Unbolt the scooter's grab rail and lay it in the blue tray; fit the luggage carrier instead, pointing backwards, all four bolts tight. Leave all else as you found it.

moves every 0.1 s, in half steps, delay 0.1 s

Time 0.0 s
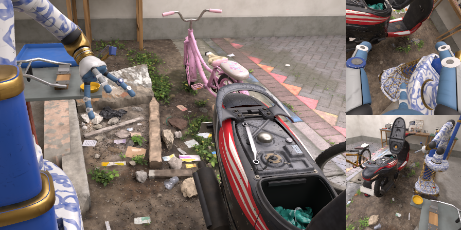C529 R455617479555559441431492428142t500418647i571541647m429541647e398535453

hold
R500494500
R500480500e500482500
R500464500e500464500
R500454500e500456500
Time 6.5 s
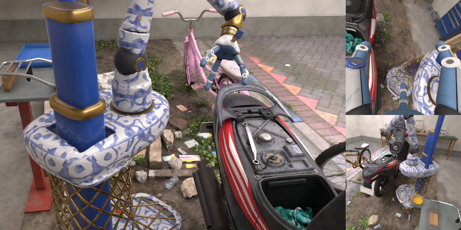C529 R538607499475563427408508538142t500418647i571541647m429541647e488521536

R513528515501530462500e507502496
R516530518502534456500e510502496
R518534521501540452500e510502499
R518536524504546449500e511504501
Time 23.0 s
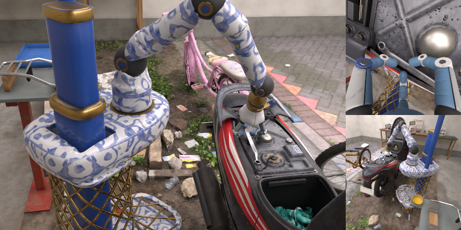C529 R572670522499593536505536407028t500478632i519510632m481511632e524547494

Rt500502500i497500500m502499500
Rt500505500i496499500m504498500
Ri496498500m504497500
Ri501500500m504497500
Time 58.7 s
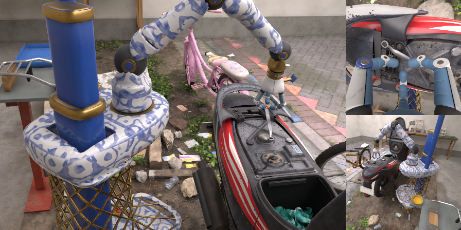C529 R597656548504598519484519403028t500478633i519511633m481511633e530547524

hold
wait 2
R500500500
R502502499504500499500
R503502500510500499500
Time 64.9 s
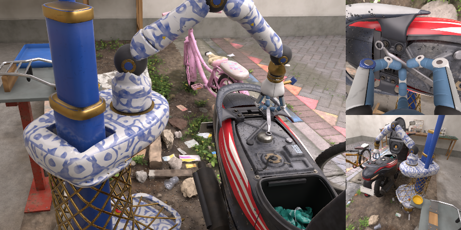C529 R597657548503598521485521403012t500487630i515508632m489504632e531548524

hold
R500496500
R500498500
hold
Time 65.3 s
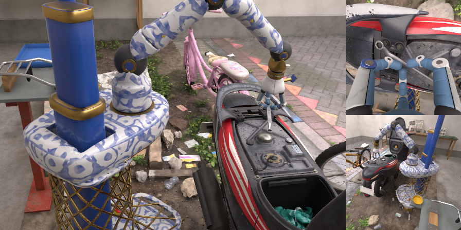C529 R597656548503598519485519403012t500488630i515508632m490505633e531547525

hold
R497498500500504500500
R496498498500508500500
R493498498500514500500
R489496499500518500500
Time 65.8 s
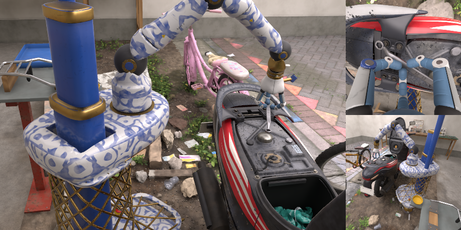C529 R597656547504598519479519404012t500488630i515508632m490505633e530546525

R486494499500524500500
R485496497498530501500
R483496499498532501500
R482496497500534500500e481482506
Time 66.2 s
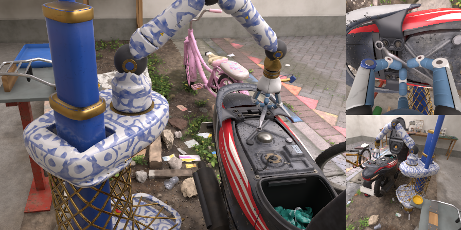C529 R594655547507598518462519409012t500488630i515508632m490505633e526543527

R482498497500534500500e481484506
R482500497498534501500e482486513
R483502499498534501500
R483502499499530498500
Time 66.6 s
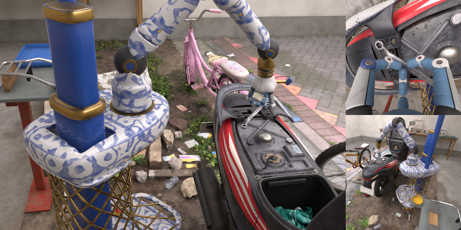C529 R590655547511598515440519422012t500488630i515508632m490505633e523540529

R486502499499526498500
R489502499498522501500
R493500498498516501500
R494500500500510500500
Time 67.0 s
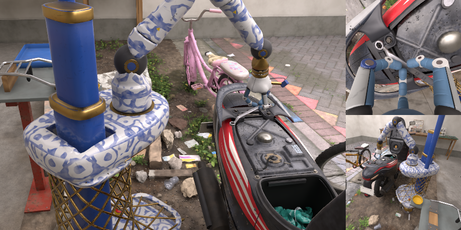C529 R587656546514598513427519435012t500488630i515508632m490505633e520538532

hold
hold
R500498500
hold
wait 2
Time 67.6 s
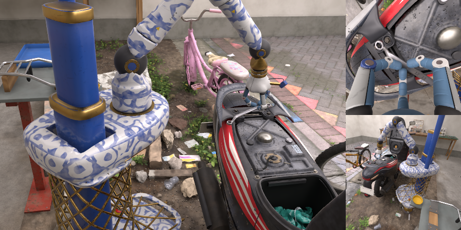C529 R587656546515598512425519437012t500488630i515508632m490505633e520538532

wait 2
R500504497
R502510493502500499500
R503514492503500497500
R504516489503500497500
R504516489
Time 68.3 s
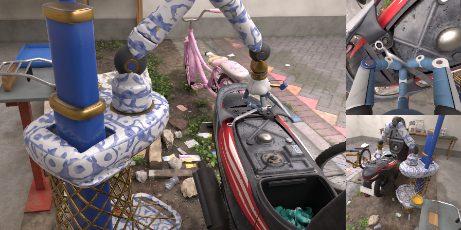C529 R588658545516598514425521437012t500488630i515508632m490505633e522539530

R502514493502500499500
R502510496503500495500
R499510498
R499508498498500501500
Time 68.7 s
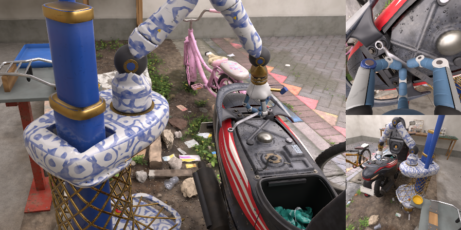C529 R588661543519597515426524438012t500488630i515508632m490505633e523540528

R500504500494500508500
R500500500492500509500
R500498500492500507500
R500498500495500504500
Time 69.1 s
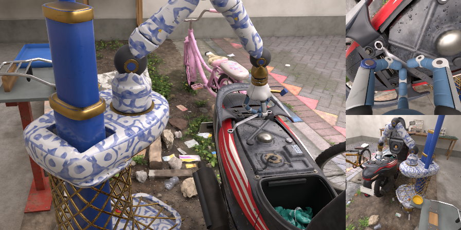C529 R588662543514598512425518437012t500488630i515508632m490505633e524541532

hold
hold
hold
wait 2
R500500500500494500500
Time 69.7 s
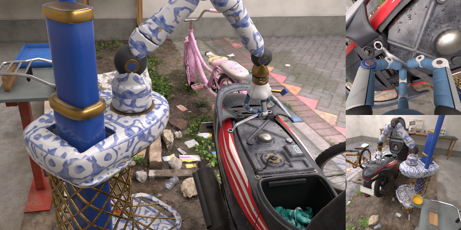C529 R588662543513599510425517436012t500488630i515508632m490505633e524541533

R501500502500490500500
R501500502500492500500
R501500502
R501500502
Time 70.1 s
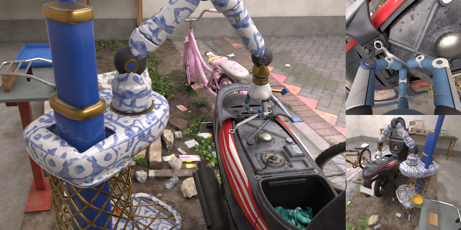C529 R588662544513599511428517433011t500488630i515508632m490505633e525542532

R503500503
R504498502
R504498502
R503500500500498503500
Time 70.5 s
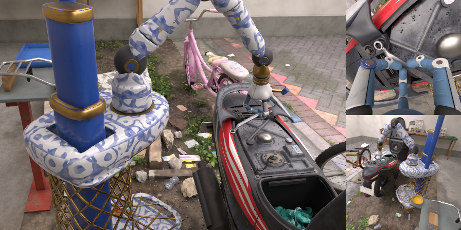C529 R589662544513599511428517433012t500488630i515508632m490505633e525542532

R504500499498494504500
R507500499495492504500
R506500500494494505500
R500500503494502505500
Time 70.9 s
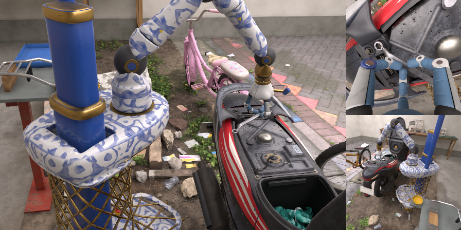C529 R589662543509599509431513429011t500489629i515509632m490505633e526544533

R497500505495510504500
R495502507495512504500
R495500507494512505500
R498500501495502504500
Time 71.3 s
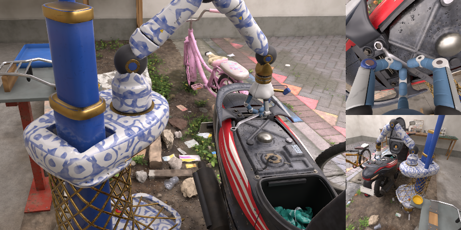C529 R589662545506600505425508435011t500488630i515508632m490505633e526544537

R502500496498492501500
R500500494502492499500
R496500495503498497500
R496500498503500497500
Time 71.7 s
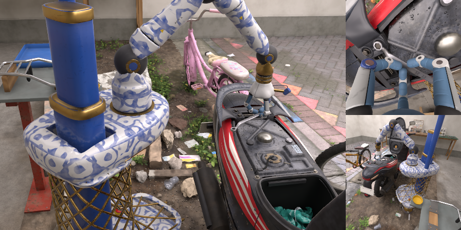C529 R589662544506600506427508432011t500488630i515508632m490504633e526544536

R497500497
hold
hold
hold
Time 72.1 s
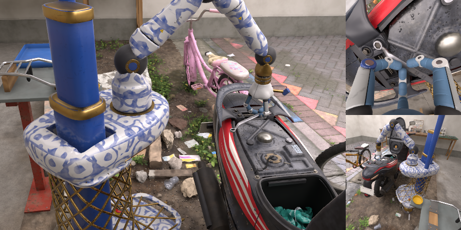C529 R589663544507600507427510432011t500488630i515507632m490504633e526544536

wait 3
Rt500496502i499501499m499502498
Rt500492503i502503500m493506500
Rt500490503i504504500m492507500
Rt500492502m492506500
Rm496503500
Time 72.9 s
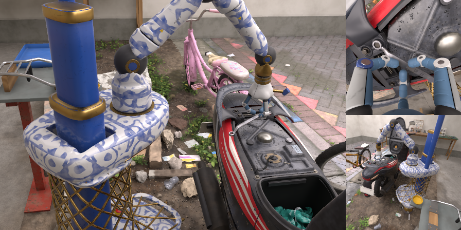C529 R588663544507600507427510432026t500479632i518511632m482510633e526544535

Rt500499500
hold
R500496500
R500492500
R497484497
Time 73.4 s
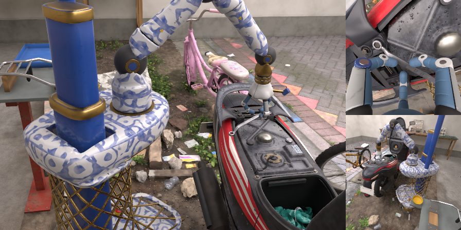C529 R588662544507600507427510432029t500478632i519511632m481511633e526543536

R492478494
R476478484
R457482471
R436488457498498501500e465464472
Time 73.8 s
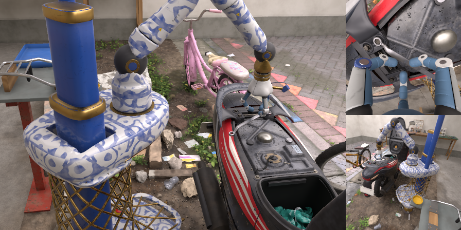C529 R585658541507600507427510432029t500478632i519511632m481511633e521539533

R422496446
R416504440498498504500
R419508446498498504500
R427516455
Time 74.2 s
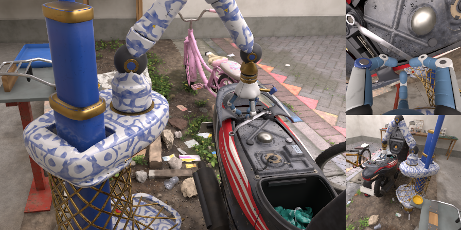C529 R568658530506600506428508431029t500478632i519511632m481511633e513531527

R439524466
R449532475
R459536480
R466538485498500501500
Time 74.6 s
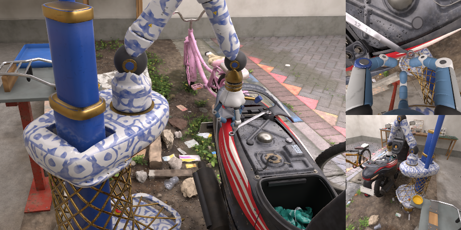C529 R554665522506600505428508431029t500478632i519511632m481511633e512531523

R475536490
R485530495
R493524495
R499516496
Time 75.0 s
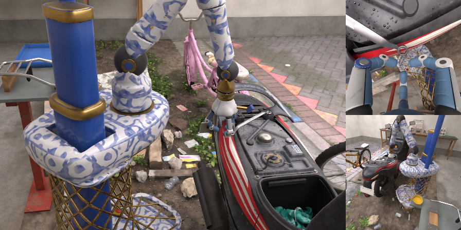C529 R550671521505600505428507431029t500478632i519511632m481511633e516534521

R500510497
R502504499
R502500499
hold
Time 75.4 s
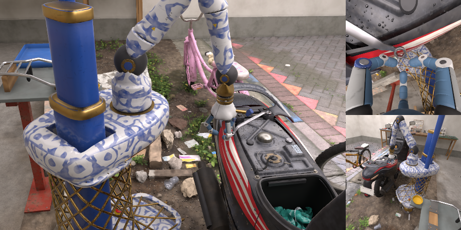C529 R550673520505600505429507430029t500478632i519511632m481511633e518535520

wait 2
R503500495
R508500488
R509500486
R509500486
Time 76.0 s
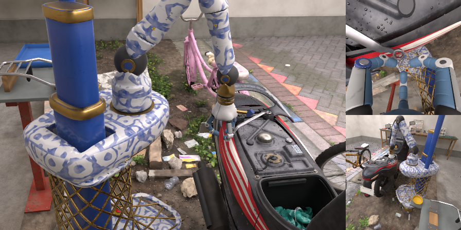C529 R551673518505600505428507431029t500478632i519511632m481511633e518535519

R511498488
R511496488
R509494486
R511490485500498500500t500500501
